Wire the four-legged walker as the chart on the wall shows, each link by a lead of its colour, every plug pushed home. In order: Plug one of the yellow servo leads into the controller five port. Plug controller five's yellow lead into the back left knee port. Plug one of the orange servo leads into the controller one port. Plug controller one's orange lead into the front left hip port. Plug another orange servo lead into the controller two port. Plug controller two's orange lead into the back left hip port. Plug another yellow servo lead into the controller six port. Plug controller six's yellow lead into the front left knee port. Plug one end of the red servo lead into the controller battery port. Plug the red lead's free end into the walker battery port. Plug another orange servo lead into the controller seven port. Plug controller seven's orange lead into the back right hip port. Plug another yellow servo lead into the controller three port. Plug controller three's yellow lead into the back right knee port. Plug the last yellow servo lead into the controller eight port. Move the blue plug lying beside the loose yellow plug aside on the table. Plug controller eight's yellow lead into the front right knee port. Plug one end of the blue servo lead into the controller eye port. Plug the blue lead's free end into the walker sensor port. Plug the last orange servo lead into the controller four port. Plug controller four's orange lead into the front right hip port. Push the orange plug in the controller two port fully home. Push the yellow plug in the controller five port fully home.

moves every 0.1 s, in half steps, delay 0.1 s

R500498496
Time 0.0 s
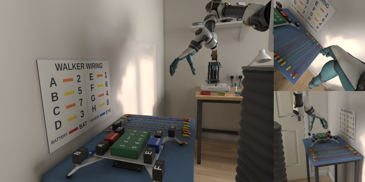C510 R562518472500600500400500510096t515488623i521606624m504606625r487607622l472604602e627422521

Rm500498500
Ri498500500m500481499r500489501l500498501
R499498498i496500500m500456485r500458494l502476507
Ri495500500m502446462r502437467l506446496
Rm502461457r503451448l507440468
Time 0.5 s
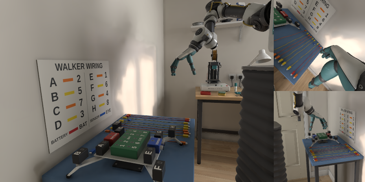C510 R562518472500600500400500510091t515488623i519605624m504582622r487588622l472596606e627422521

Ri498500500m502484471l505464455
Rl501491466
Rm500499494l500501485
Rm500500495r500501495
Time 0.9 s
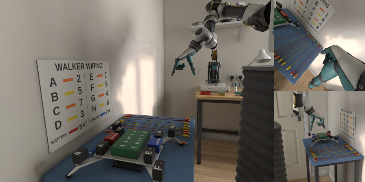C510 R562518472500600500400500510072t515488623i515605624m506543579r490539571l479538563e627422521

Rl500500497 B500500503
B500499512
B500499524
B499498537
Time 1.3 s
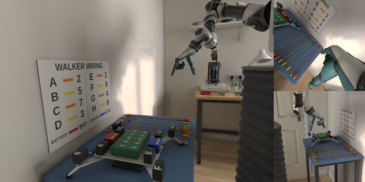C510 R561518470500600500400500507072t515488623i515606624m506544574r490540566l478539560e623422521

B499497548
B499496558
B499496566
B499496573
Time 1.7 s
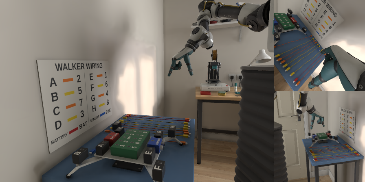C510 R554518460500600500400500495072t515488623i515606624m506544574r490540566l478539559e611422518

B499496578
B499496580
B498496581
B498496580
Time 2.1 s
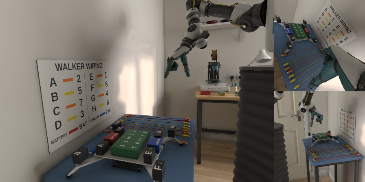C510 R545518439500600500404500474072t515488623i515606624m506544574r490540566l478539559e588421508

B499496576
B499496571
B499496563
B499497554
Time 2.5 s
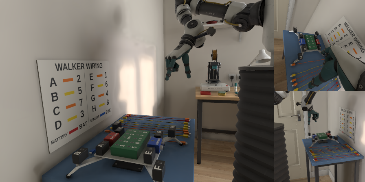C510 R540518416500600500412500453072t515488623i515606624m506544574r490540566l478539559e567421493

B499497543
B499498532
B500499519
hold
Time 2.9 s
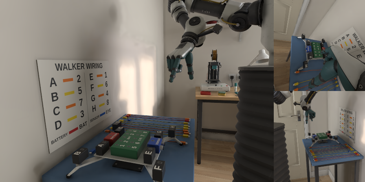C510 R540518402500600500419500442072t515488623i515606624m506544574r490540566l478539559e557421482

hold
hold
hold
R503504499e500514506
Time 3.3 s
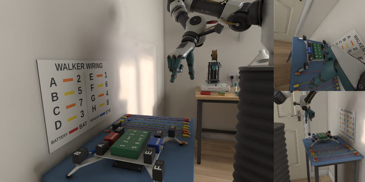C510 R540518401500600500419500441072t515488623i515606624m506544574r490540566l478539559e556422481

R501520498e500528506
R501538496e498546506
R501552496e497558503
R500554496e496556500
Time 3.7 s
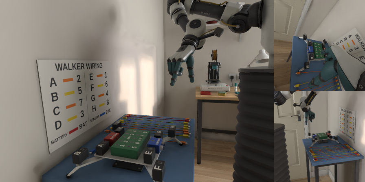C510 R540524401500600500419500441072t515488623i515606624m506544574r490540566l478539559e555428480

R500548496501500498500e495550502
R501540496e498548506
R503526497e503544514
Re505528515
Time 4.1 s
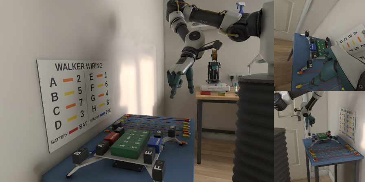C510 R540534401501600500419501441072t515488623i515606624m506544574r490540566l478539559e554437480

hold
hold
hold
hold
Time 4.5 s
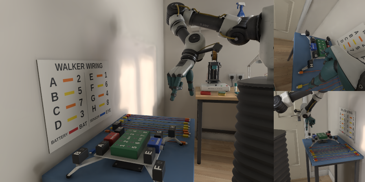C510 R540534400501600500419501441072t515488623i515606624m506544574r490540566l478539559e555438481

R487506506497498497500t500504501i500496501
R471514515494496493500t500512502i500489502
R453522527489494494500t500512501i500486501
R443524532486490497500t500512500i500487500
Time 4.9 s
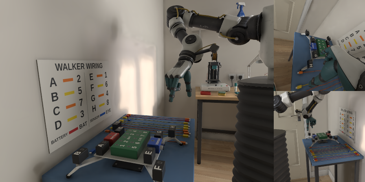C510 R536536402504600498421502439059t515496625i515597626m506544574r490540566l478539559e557447490

R437524538484488503500t500510500i500489500
R434522539486488508500t500511500i500488500
R433524541488490515500t500512500i500488500
R431524542492490521500t500510500i500488500
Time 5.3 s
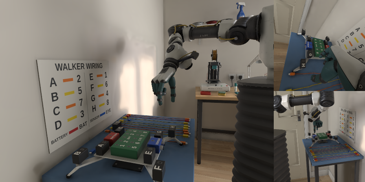C510 R525541409504599489425495434040t515508625i515583626m506544574r490540566l478539559e563463502

R430526544495490526500t500509500i500488500e551606536
R431526547498490529500t500509500i500488500e548600525
R432530551501490530500t500510500i500494500e544592514
R433530552507490533500t500511500i500494500e541586505
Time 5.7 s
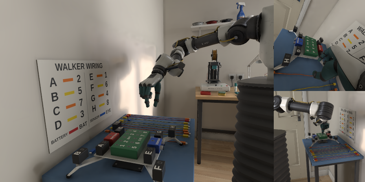C510 R510546418489598484432481429020t515520625i515567626m506543574r490540566l478539559e573483510

R436532551513492535500t500503499i500494499
R439534550514492535500t501513496i502482495m500500498r500500498l501501498
R441536548519492535500t500504499i500496499m501500500r500501500l501500500
R445536545524492533500t501512497i502492497m500500498r500500498l500500499
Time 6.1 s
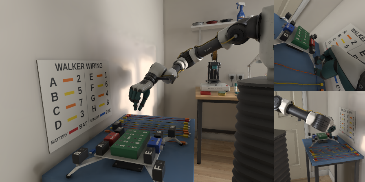C510 R496553429468594489442471424004t516531623i516556624m506544574r490540566l479539559e581500509

R445538544529494532500t499496501i499506502m500500501r500500501l500500501
R448538540531492531500t499496502i498508502
R452538536534492530500
R456536531537490527500
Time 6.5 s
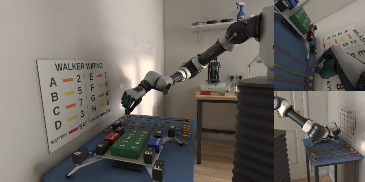C510 R484561439448586503452474416001t515534623i516557624m506544574r490540566l479539559e585516503

R458534527540490526500
R460532521541488522500i500501500
R470524512536490518500
R478516507527492512500
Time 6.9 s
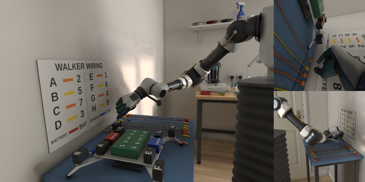C510 R474568446434572519462490408005t515532625i515561625m506544574r490540566l479539559e586527493

R490506503517496506500
R497500501
hold
hold
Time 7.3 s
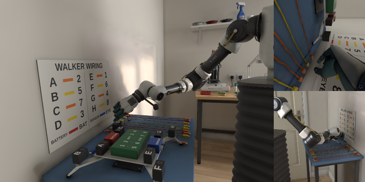C510 R471570447429566526466501406005t515532625i516561625m506544574r490540566l479539559e585530488

hold
hold
R503494497
hold
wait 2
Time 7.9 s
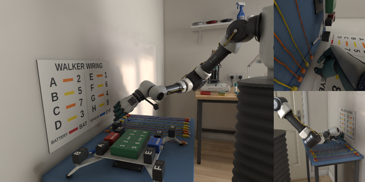C510 R471570447429566526466501406005t515532625i516561625m506544574r490540566l479539559e585530488

R501526498498500499500
R497552497497500497500
R490560498
R482540502
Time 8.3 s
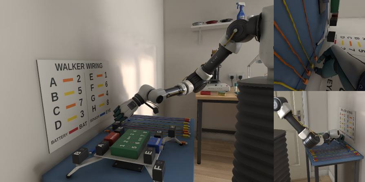C510 R470577447430567525466500406005t515532625i516561625m506544574r490540566l479539559e585532485

R483522506
R485510505
R492500504
hold
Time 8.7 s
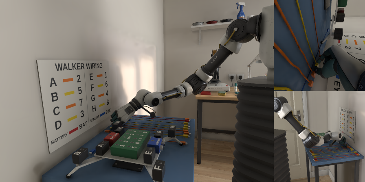C510 R467582448430567525466500406005t514532625i516561625m506544574r490540566l479539559e583534479

hold
Rt501500500
hold
Rt500505500i500497501
hold
Rt501506500i501495500
Rt501504499i501495498
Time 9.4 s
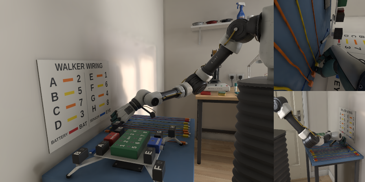C510 R467581448430567525466500406002t514535625i515560626m506544574r490540566l479539559e583534479

Rt501509497i502489496m500500498r500500498l500500498
R500500500501500498500t502515494i503484493m500500497r500500497
Rt502516494i503483494m500500497r500500497l501500497
Rm500500497r500500497
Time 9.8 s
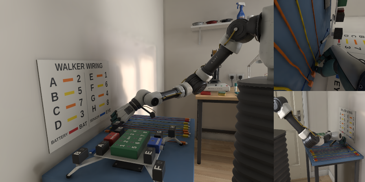C510 R466582448430567525466500406000t515536624i516559625m506544572r490540564l479539557e582534479

Rm500500497r500500497l501501498
Rm500500497r500500497l500500498
Rm500500497r500500497l500500498
R502498501
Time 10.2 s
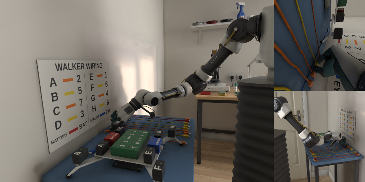C510 R466581448430567525466500406000t515536624i516559626m507544568r490540560l479540555e582534479

R502486501m500500497r500501497l500501498
R503470499498502499500
R500440496493506497500t501513496i502486495m500500497l500501498
R499418491487510495500t501508498i501490497r499501499
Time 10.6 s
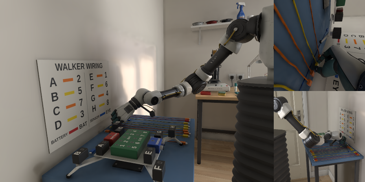C510 R466579448431568525466499406000t515536624i516559626m507544565r491541557l479540552e582533481

R497400490483514494500t501507498i501492498m500501498l500501499
R498400489481516493500m500501500r499502500l500501500
R495396485477518493500
R494394481475520493500m500500501
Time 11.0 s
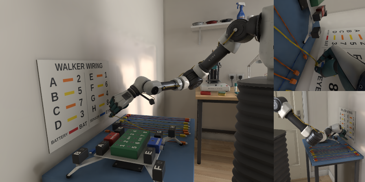C510 R466562446436573523457491410002t515535625i516559626m507545563r490542557l478542551e580527487

R495394479473522492500
R496394477471522491500
R495396474471522491500
R496400471471522491500
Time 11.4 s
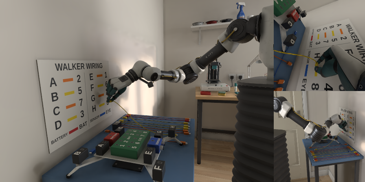C510 R465542442443580518444478420001t515535625i516559626m507545564r490543557l478542552e574519491

R497406467471524491500
R501410462471524491500
R504418455473524492500
R506428445473524492500
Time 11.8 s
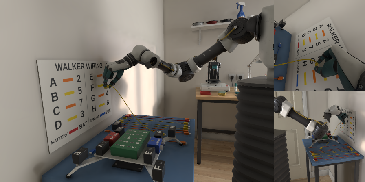C510 R464521435451587508429466438001t515535625i516559626m507545564r490543557l478542552e566517484

R513448432474524490500
R518466423474524490500
R521486420474524490500
R524502419474526490500t501508498i502491497
